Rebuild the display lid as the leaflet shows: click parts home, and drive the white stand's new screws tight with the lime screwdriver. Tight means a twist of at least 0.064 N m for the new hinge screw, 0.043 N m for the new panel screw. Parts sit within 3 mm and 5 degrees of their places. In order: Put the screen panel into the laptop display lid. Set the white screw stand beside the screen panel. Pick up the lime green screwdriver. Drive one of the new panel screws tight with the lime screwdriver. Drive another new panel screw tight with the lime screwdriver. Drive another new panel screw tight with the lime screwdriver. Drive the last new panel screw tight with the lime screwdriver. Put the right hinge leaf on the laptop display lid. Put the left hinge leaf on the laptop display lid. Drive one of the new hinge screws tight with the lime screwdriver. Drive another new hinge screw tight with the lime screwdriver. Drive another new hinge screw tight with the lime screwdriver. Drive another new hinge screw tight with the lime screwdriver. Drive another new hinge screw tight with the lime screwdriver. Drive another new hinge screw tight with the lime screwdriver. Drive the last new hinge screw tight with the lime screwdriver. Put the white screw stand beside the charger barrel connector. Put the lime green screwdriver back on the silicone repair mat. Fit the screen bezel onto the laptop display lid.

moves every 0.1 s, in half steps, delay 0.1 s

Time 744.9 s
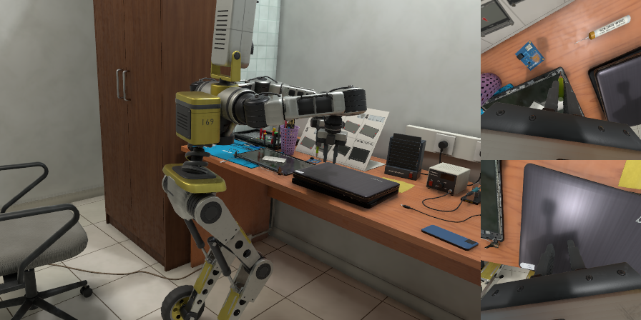C517 R596620647502600505593500464026e591547574 L594617705498600502516502401010e524555713

L499494502503384499500e501486498
L500494500503380497500
L500494500503380497500
L498494499503380499500
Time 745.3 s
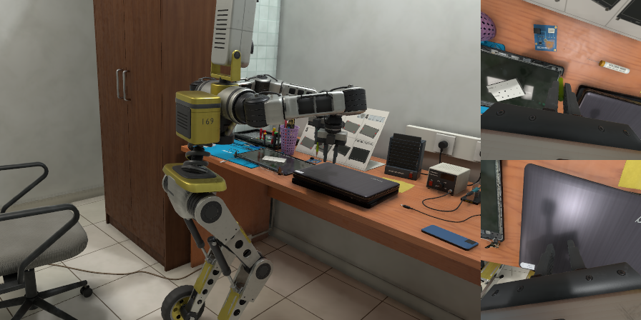C517 R596620647502600505593500464026e591547574 L594616705498600502585503447010e524552713

L498496499503380499500
L500498500503380497500
L500500500503380497500
L500500500503378497500e499488497
